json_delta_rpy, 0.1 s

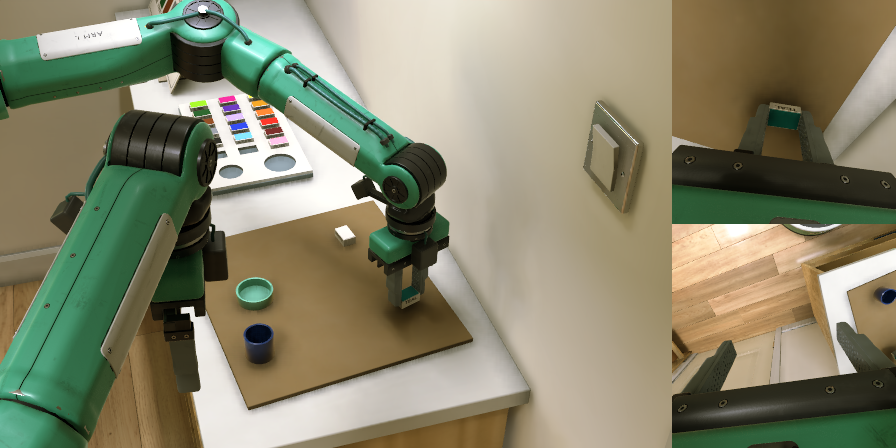R 438 -246 327, 0 0 -100, 0 100 0, 110. L 729 96 39, 0 0 -100, 88 47 0, 33. Camera 505 -909 974, 9 78 -62, 99 -13 -1

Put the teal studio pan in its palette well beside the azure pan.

{"right": {"position": {"x": -0.1, "y": -0.4, "z": 0.0}}, "left": {"position": {"x": -6.3, "y": 12.2, "z": 11.4}, "grip": 0.23}}
